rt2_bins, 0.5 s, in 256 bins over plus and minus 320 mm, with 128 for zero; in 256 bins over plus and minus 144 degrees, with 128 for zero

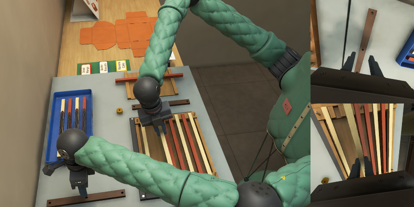R 693 18 102, -25 1 -97, -97 0 25, 13. L 980 189 76, 0 0 -100, -2 -100 0, 40. Camera 864 814 966, -14 -73 -67, -98 18 0

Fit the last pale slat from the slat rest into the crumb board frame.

0 129 133 120 128 128 127 239 128 128 128 128 128 128 163
